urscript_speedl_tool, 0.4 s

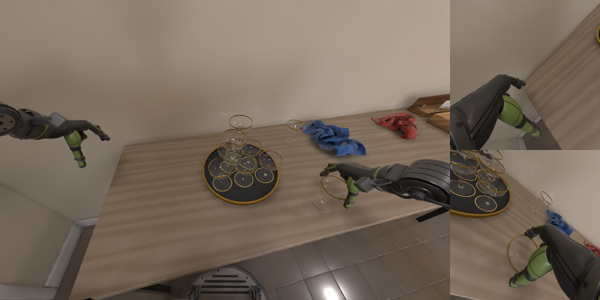R 363 441 263, 0 100 -1, -11 1 99, 96, tips 15 -11 123, 24 105 124, 7 106 125, -10 40 66, -22 39 60. L -418 341 342, -1 100 1, 0 1 -100, 96, tips 15 12 123, 24 -105 124, 7 -106 125, -10 -40 66, -21 -40 59. Base. Head 0 45. Camera 543, 0 71 71, 100 0 0

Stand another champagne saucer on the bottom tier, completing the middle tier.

speedl(in_tool([0.001, 0.001, 0.002, 0.00, 0.00, 0.00]), a=5) # right
rq_move(50) # right
set_thumb([0.000, 0.040, 0.002]) # right
set_index([0.000, -0.035, 0.002]) # right
set_middle([0.000, -0.027, 0.001]) # right
set_ring([0.000, 0.000, 0.000]) # right
set_little([0.000, 0.000, 0.000]) # right
speedl(in_tool([0.000, 0.000, 0.000, 0.00, 0.00, 0.00]), a=5) # left
rq_move(0) # left
set_thumb([0.000, 0.000, 0.000]) # left
set_index([0.000, 0.000, 0.000]) # left
set_middle([0.000, 0.000, 0.000]) # left
set_ring([0.000, 0.000, 0.000]) # left
set_little([0.000, 0.000, 0.000]) # left
set_base([0.000, 0.000, 0.000])
set_head([0.00, 0.00])
